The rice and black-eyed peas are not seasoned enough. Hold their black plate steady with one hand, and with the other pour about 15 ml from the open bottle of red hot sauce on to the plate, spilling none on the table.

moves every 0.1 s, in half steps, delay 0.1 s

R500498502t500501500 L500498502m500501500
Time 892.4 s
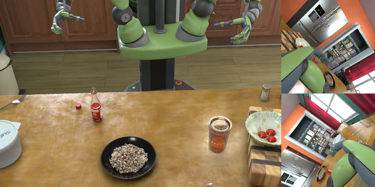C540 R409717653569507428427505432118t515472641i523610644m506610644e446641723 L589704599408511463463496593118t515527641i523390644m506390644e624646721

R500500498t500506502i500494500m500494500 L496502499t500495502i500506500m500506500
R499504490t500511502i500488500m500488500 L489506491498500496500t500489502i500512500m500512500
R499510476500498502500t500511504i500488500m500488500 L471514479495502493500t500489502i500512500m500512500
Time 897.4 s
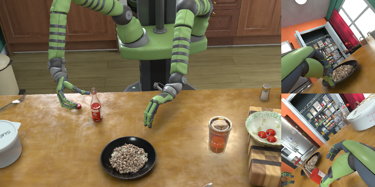C540 R428765562584531455453500412086t515491643i523591644m506592643e408678669 L502770523463570438536572560018t515475647i523443643m506443643e553700648

R567530469 L479532476
R571526471 L479532475
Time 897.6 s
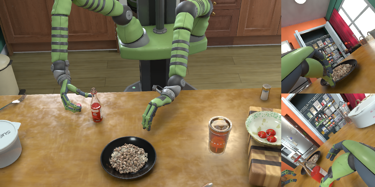C540 R433768560584531455453500412086t515491643i523591644m506592643e408680666 L500773521463570438536572560018t515475647i523443643m506443643e552704647

R571526473 L479530475
R568520477 L481526476
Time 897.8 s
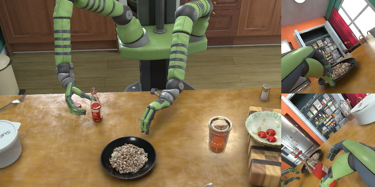C540 R438770557584531455453500412086t515491643i523591644m506592643e409682663 L498776519463570438536572560018t515475647i523443643m506443643e551709645

R562518482 L483522478
R551510487 L486516482
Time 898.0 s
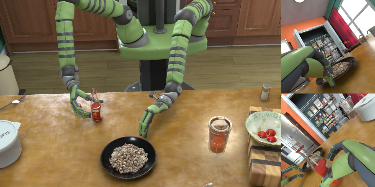C540 R444772555584531455453500412086t515491643i523591644m506592643e411683661 L497778516463570438536572560018t515475647i523443643m506443643e551713644

R543508492 L488512485
R531504494 L493508489
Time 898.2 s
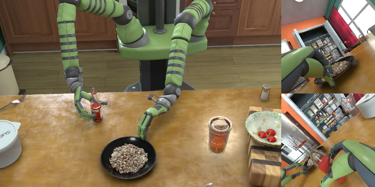C540 R448773554584531455453500412086t515491643i523591644m506592643e412684659 L495780515463570438536572560018t515475647i523443643m506443643e551716643

R522500497
R512498498 L499502496
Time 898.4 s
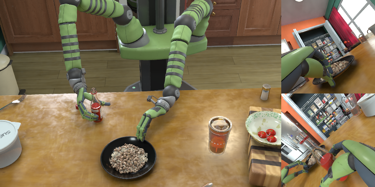C540 R450774553584531455453500412086t515491643i523591644m506592643e412684658 L494781514463570438536572560017t515475647i523443643m506443643e551718643

hold
hold
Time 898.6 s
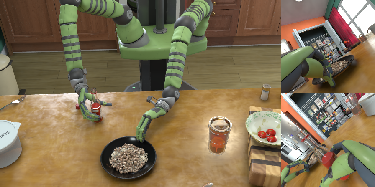C540 R451774553584531455453500412086t515491643i523591644m506592643e412684658 L494781513463569438536572560017t515475647i523443643m506443643e551718643

Rt500502500i500497500m500497500 Lt500501500i500502501m500502501
Rt500507501i500491500m500492500 Li500504501m500504501
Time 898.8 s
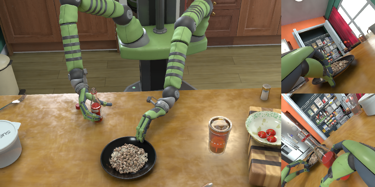C540 R451774553584531455453500412085t515491643i523591644m506591643e412684658 L494781513463570438536572560017t515475647i523443644m506443644e551719643

Rt500511502i500488500m500488500 Li500505500m500505500
Rt500503500i500499500m500498500 Li500506500m500506500
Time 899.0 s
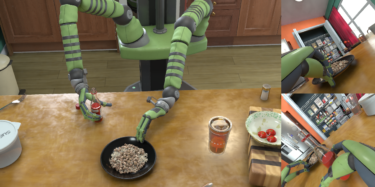C540 R451774553584531455453500412071t515497644i523583644m506584643e412684658 L494781513463570438536572560014t515475647i523446644m506447644e551719643

Rt500504501i500497500m500499500 Li500506500m500506500
Ri500498500m500498500 Li500505500m500506500
